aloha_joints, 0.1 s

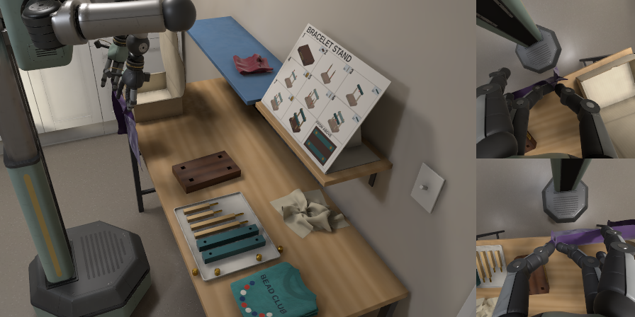R joints 98 23 -114 133 -66 5 106, 276 -95 277, -24 -2 -97, -1 100 -2, 1, tips 0 -10 144, 23 77 145, 0 8 146, -23 77 145. L joints 99 26 -115 136 -70 5 76, 271 133 280, -24 9 -97, 49 87 -4, 0, tips 0 7 146, 23 -78 145, 0 -11 148, -23 -80 145. Torso joints 934. Base. Camera 81 -1495 1113, 33 72 -61, 92 -39 3
[1.730, 0.460, -2.014, 2.369, -1.223, 0.096, 1.335, 0.00, 0.000, 0.007, 0.146, 0.023, -0.078, 0.145, 0.000, -0.011, 0.148, -0.023, -0.080, 0.145, 1.715, 0.404, -1.996, 2.317, -1.159, 0.094, 1.849, 0.00, 0.000, -0.010, 0.144, 0.023, 0.077, 0.145, 0.000, 0.008, 0.146, -0.023, 0.077, 0.145, 0.934, 0.000, 0.000, 0.000]

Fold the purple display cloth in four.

[1.667, 0.442, -2.058, 2.322, -1.209, 0.041, 1.275, 0.00, 0.000, -0.006, 0.139, 0.023, -0.078, 0.145, 0.000, 0.010, 0.139, -0.023, -0.079, 0.145, 1.641, 0.399, -2.023, 2.279, -1.158, 0.035, 1.798, 0.00, 0.000, 0.004, 0.138, 0.023, 0.077, 0.145, 0.000, -0.015, 0.134, -0.023, 0.077, 0.145, 0.932, 0.000, 0.000, 0.000]
